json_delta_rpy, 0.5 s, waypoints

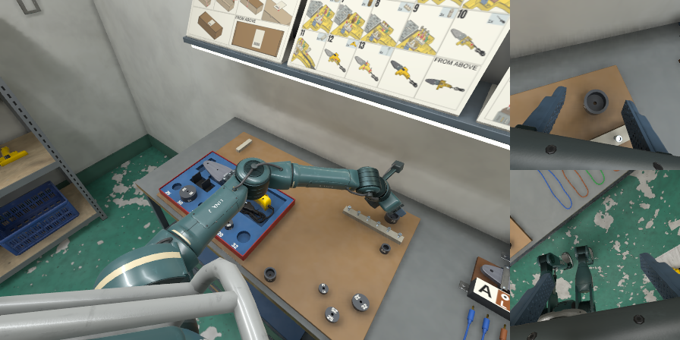R 382 -292 1159, 0 0 -100, 0 -100 0, 110. L 742 212 898, 66 -11 -74, -16 -99 0, 72. Base. Camera 152 -43 1561, 30 64 -71, 89 -46 -4

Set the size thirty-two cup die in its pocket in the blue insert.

{"right": {"position": {"x": 0.0, "y": 0.2, "z": 0.0}}, "left": {"position": {"x": 15.2, "y": -9.8, "z": -24.8}, "rotation": {"roll": 0.3, "pitch": -0.6, "yaw": 1.3}}}
